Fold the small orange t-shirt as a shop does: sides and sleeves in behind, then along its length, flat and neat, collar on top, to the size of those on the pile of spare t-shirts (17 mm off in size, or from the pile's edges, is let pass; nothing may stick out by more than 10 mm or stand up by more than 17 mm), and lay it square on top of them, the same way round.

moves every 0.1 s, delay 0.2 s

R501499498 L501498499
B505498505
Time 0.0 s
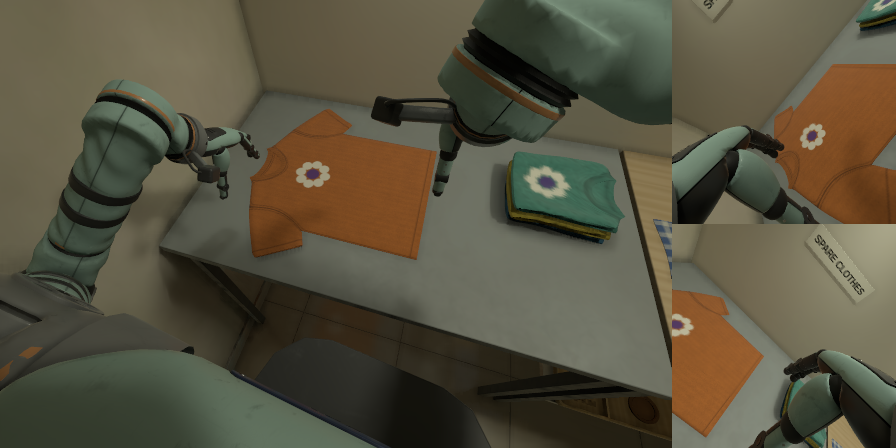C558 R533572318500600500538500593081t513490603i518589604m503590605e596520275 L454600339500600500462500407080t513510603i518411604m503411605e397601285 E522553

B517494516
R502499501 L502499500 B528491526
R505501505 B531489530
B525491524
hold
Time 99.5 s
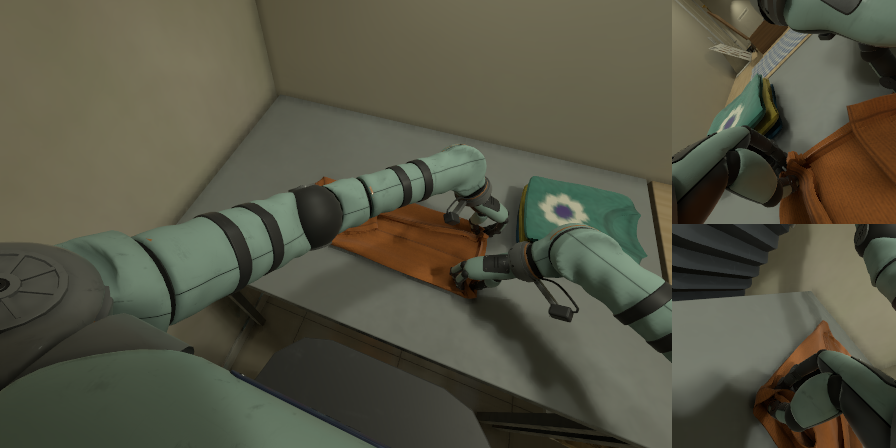C558 R561646303500600500404500529005t513532603i517549604m503550604e616592235 L574646334500600500402500518002t513465602i518450605m503451604e488589308 E522553

Rt503522491i499488495m500494498 L498501499t501488495
Rt504527485i499483492m501492496 Lt502481490i499517493m500506497
Rt504529483i499481491m501491496 Lt503476487i499520491m501507497
Rt505529482i500480490 Lt504473484i499522489m501509496
Rt505529482 Lt505472483i500523489
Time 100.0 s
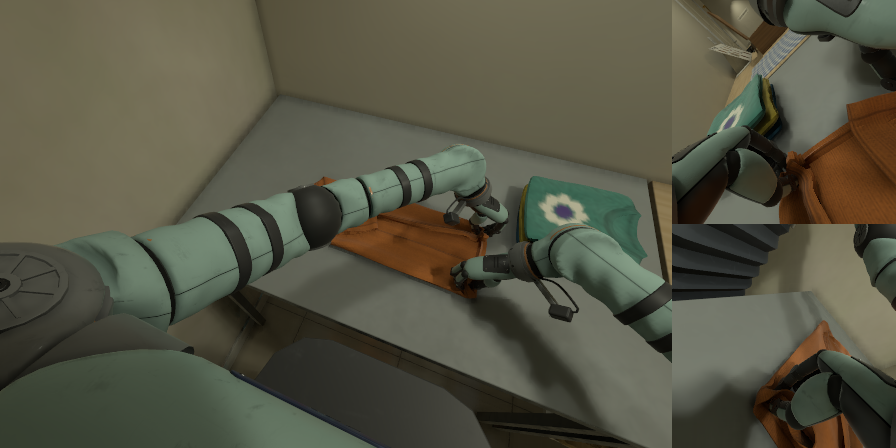C558 R561646303500600500404500529000t513535603i517548604m504547603e616592235 L574646334500600499402500518000t513464602i516450605m503453604e488590308 E522553

Rt505530482i500479490m500491496 L499501500t505471482i499524488m500509495
Lm500509495
Rt505530481
Rt505531481i500478489m500490496 Lt504471482m501508496
Lm501508496
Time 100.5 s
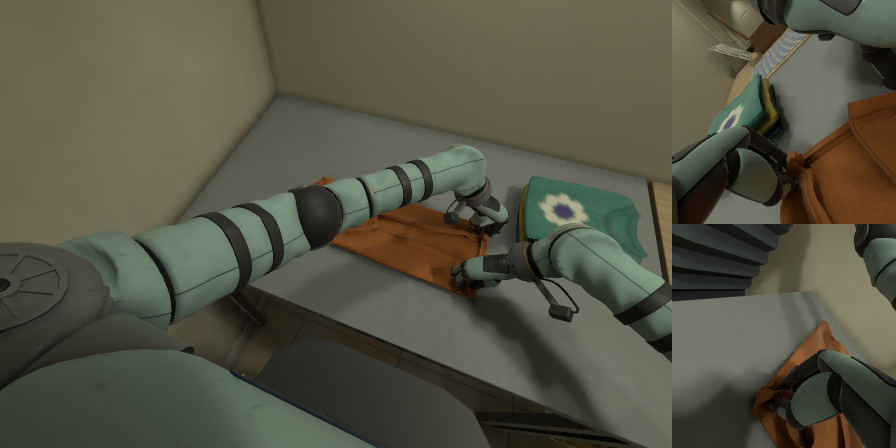C558 R561646303500600500404500529000t513536603i516548604m504547603e616592235 L574646334500600500402500518000t514464602i518450605m503455603e488590308 E522553

hold
Ri499478489 Li499525488
hold
Rt505532480
Ri498477488m502491495 Lt504470482i499525487
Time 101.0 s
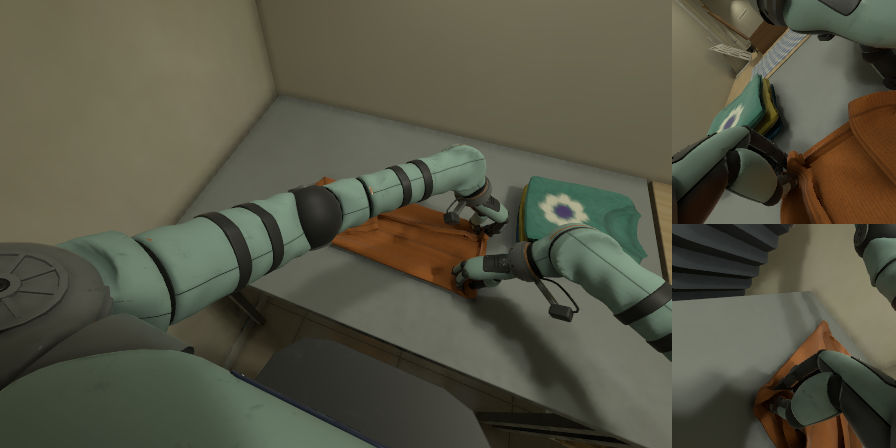C558 R561646303500600500404500529000t513536603i518547604m502545604e616592235 L574646334500600499402500518000t514464602i517451605m503456603e488590308 E522553

R499499499 L498499500m501509496
R499496499 L498496500
R499491499 L498491500
R498486500500501500500 L497485500i498526487m500509495
R496481500 L495480499501500499500
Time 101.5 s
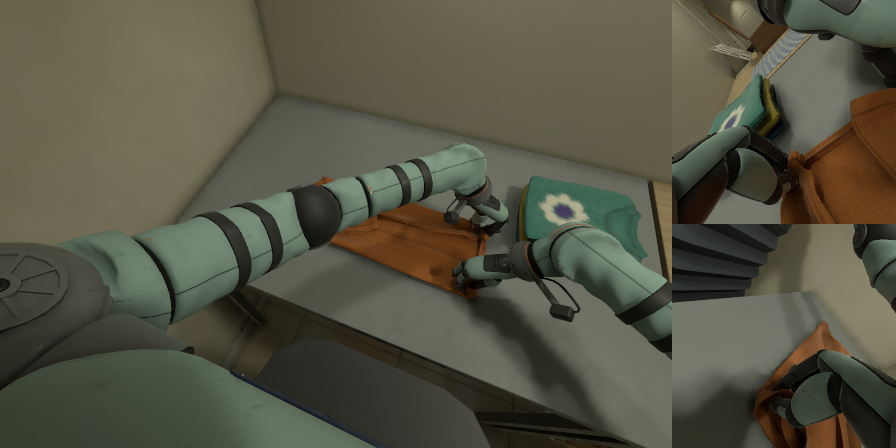C558 R560644302500600500404500529000t514536603i518547605m505545604e616591235 L574644334500600499402500518000t514464603i518451605m505455604e486590309 E522553

R495478500500501500500 L495478499t504469481
R495478501 L494478501500501498500m499510495
R494479502 L493478502
R493479503500501500500 L492479502499501499500
R492479502 L492479503t504469480i497527486
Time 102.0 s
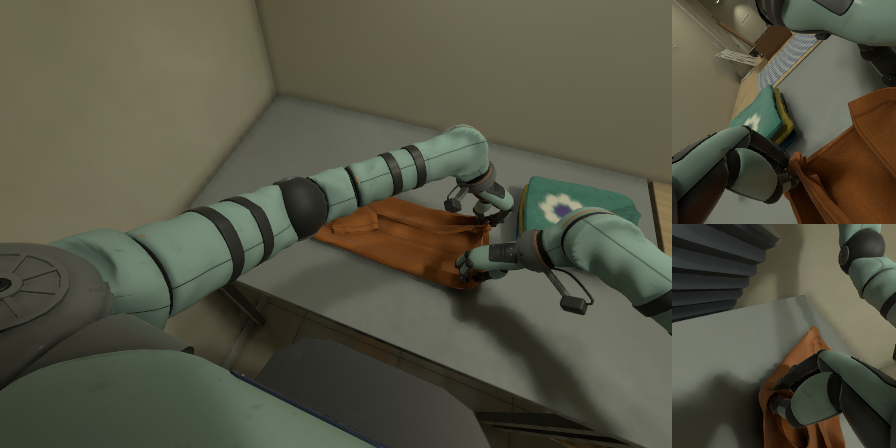C558 R558633303500600500405500531000t514536603i518547605m505545604e619586237 L572633334502600500402502518000t514463603i519450606m504457604e481589313 E522553

R491479503500501500500 L491479503499501499500m501508495
R490480503 L489480503
R489481504500501500500 L488480503500500498500
R488481504 L487481504500500498500
R487483504 L487483505499501499500
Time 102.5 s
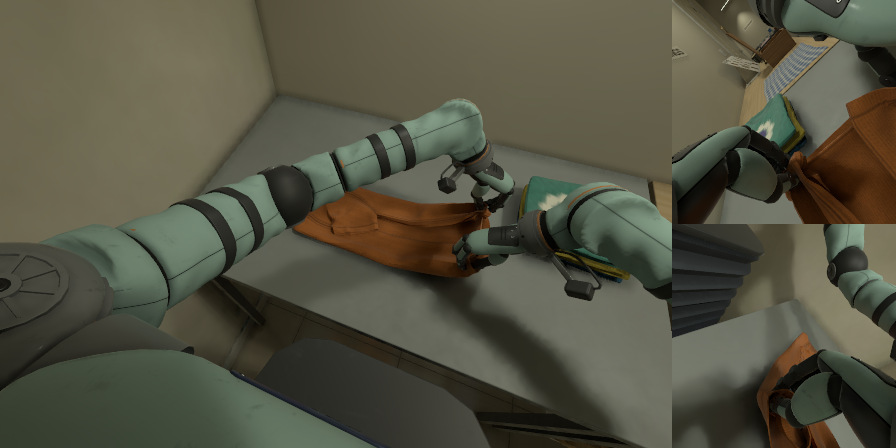C558 R554623305500600500405500533000t514536603i518547605m505545604e619581242 L567623336505600500402505519000t515464603i519450606m505458603e475588317 E522553

R487484504500501500500 L488484505
R488486504 L489486504500501499500
R490489503 L490489502t503468480
R493492502 L492492502
R495494501 L494494501
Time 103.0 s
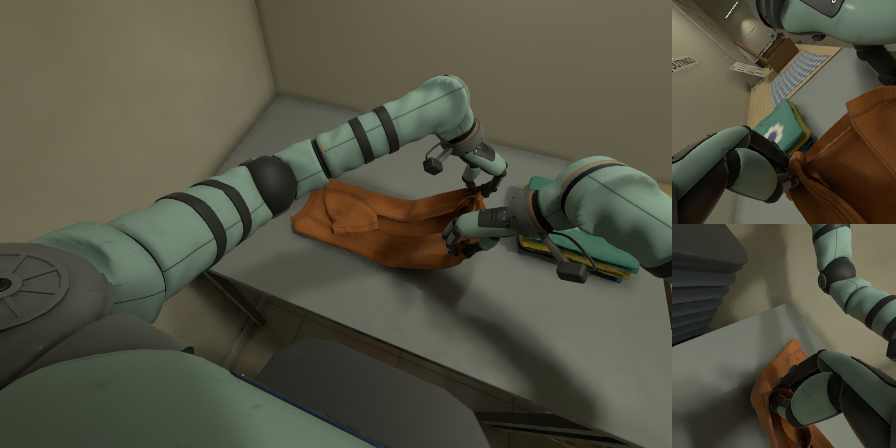C558 R548615308500600500406500534000t514536603i518547605m505545604e618577248 L561615339507600499402507521000t515463603i519450606m505458603e470587320 E522553

L497496500
R498498499500501500500
L499498499
hold
hold
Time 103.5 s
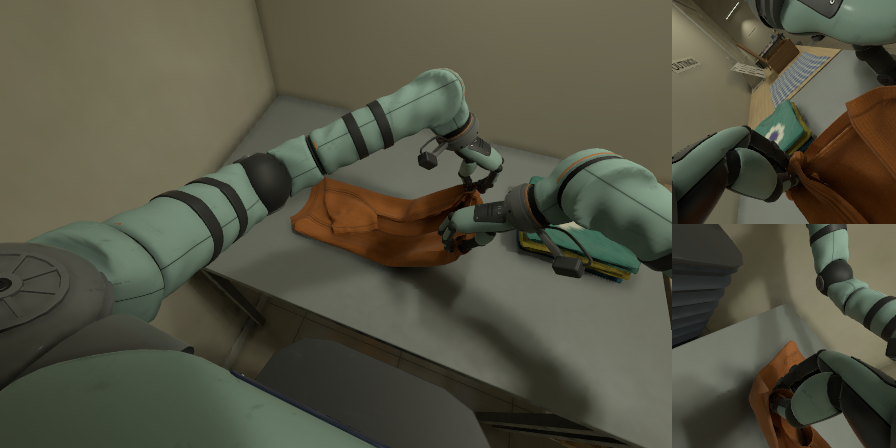C558 R547614308500600500406500534000t513536603i518547605m505545604e618577249 L560614339506600499402506521000t515463603i519450606m505458603e469586321 E522553

hold
R497497501 L497497500
R495494502 L495494501
R492492502 L492491503500501499500
R489490503 L489489504
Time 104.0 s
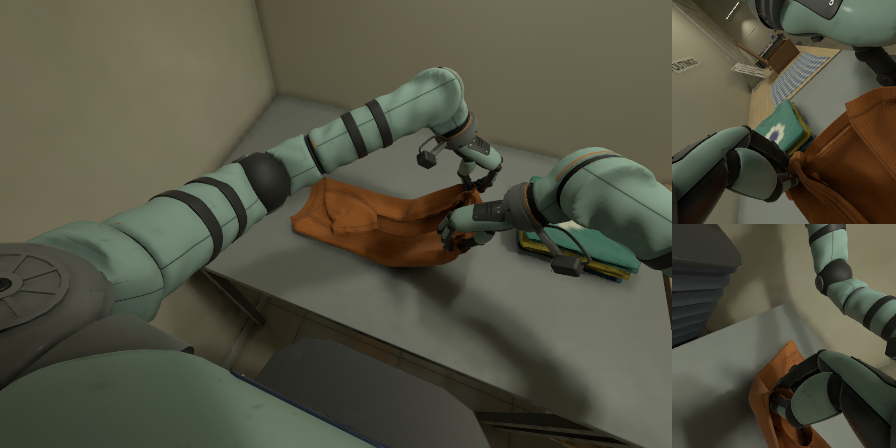C558 R546613309500600500406500534000t514536603i518547605m505545604e617576250 L559613340506600499402507521000t515463603i519450606m505458603e468586321 E522553

R487488505 L486489505499500499500
R485487506500501500500 L484488506499501498500
R483487506 L483488507i497528485
R483488506 L483488506
R483490506500501500500 L483489506499500499500
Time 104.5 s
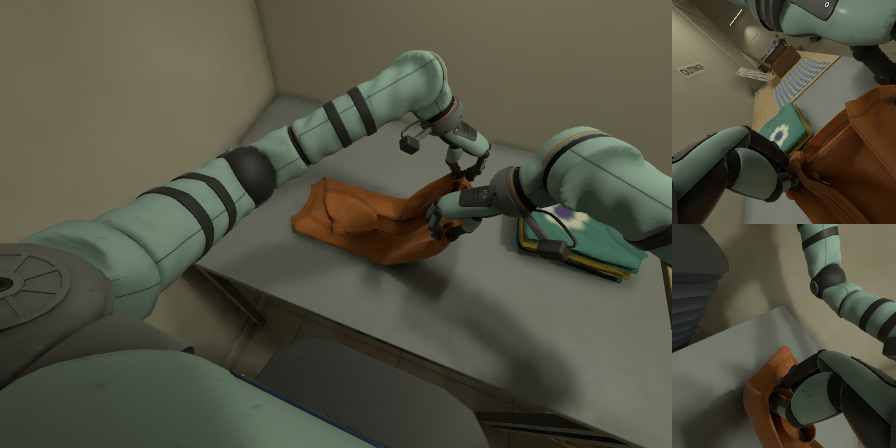C558 R539607312500600500406500535000t513536603i518547605m505545604e614573257 L552608343509600498403509522000t515463603i519450606m505458603e462585323 E522553

R482491507 L482490507499501499500
R482491507 L481492507500501499500
R482493507501501500500 L481493507500501499500
R481494507e486502513 L481494507
R481494506500501501500 L481494507500500499500
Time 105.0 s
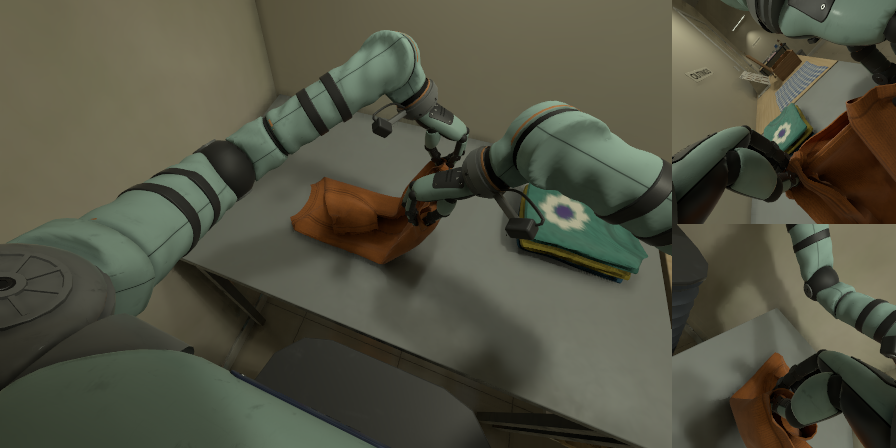C558 R530603316500600500407501537000t513536603i518547605m505545604e608571265 L542603347511599497403511523000t515463603i519450606m505458603e454584325 E522553

R481495507 L481495507500501499500
R481496507501501500500 L481496507499501499500
R481497507 L481497508
R481498506500501500500 L481499508500501499500
R481499507 L481500507
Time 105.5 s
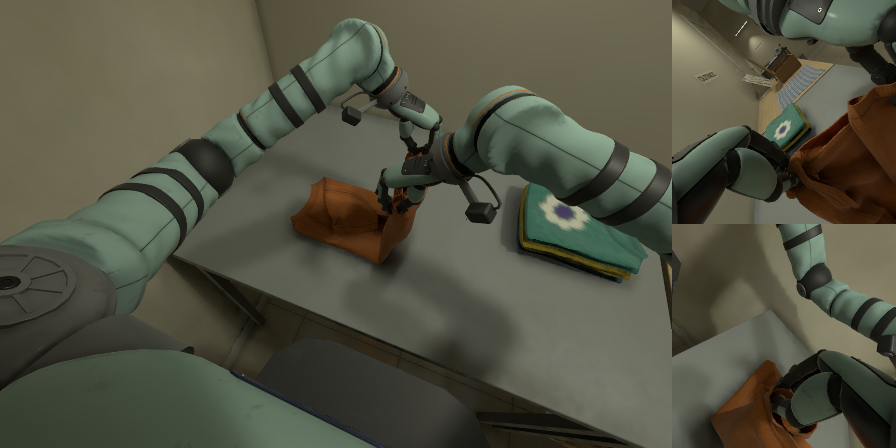C558 R519602321500600500407500538000t513536603i518547605m505545604e600571272 L532602352513599497404513524000t515463603i519450606m505458603e446584325 E522553

R482500507 L481500507
R482500506501501500500 L482500507500500499500
R482501506 L482501507
R482502507 L481502506500501499500
R482503507501501500500 L482503507
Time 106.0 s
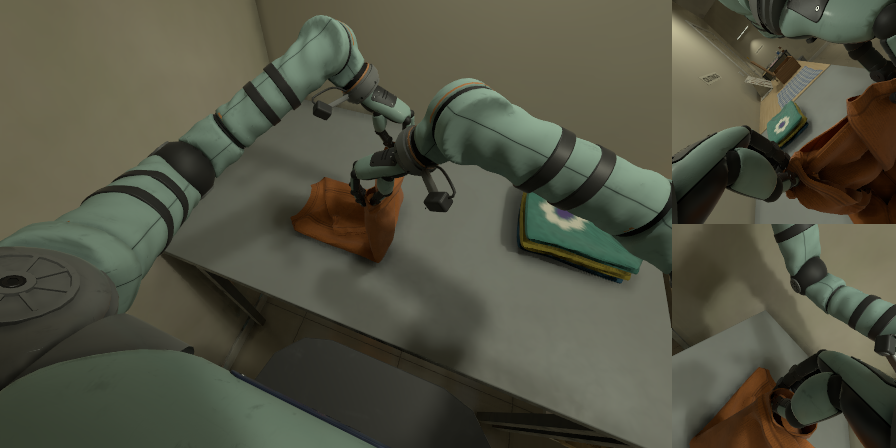C558 R509603325500600499408500539000t513536603i518547605m505545604e591570278 L522603356515599496404516525000t515463603i519450606m505458603e438584324 E522553

R482505506 L482505507499501499500
R483506506500501501500 L482506506
R484506506500501501500 L483507506
R484507505501501500500 L484507506500501499500
R484508505501501500500 L484508506
